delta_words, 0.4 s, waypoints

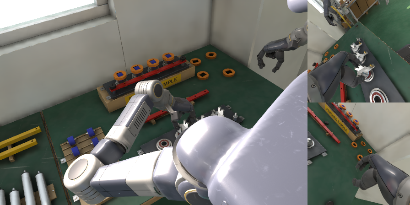R 419 608 832, 0 100 0, -70 0 71, 35, tips 15 22 124, 23 72 126, 6 72 125, -10 40 66, -22 39 59. L 53 682 611, 0 100 0, -87 0 -49, 31, tips 15 -23 124, 24 -69 125, 7 -69 125, -10 -42 56, -22 -42 51. Base. Camera 760, -6 68 73, 100 8 0

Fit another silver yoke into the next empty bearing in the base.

R right 0 close 1t500500500i500500500m500500500r500500500l500500500 L left 1 down 7 close 15t503470489i498517495m498517493r500501500l501501501 B500500500
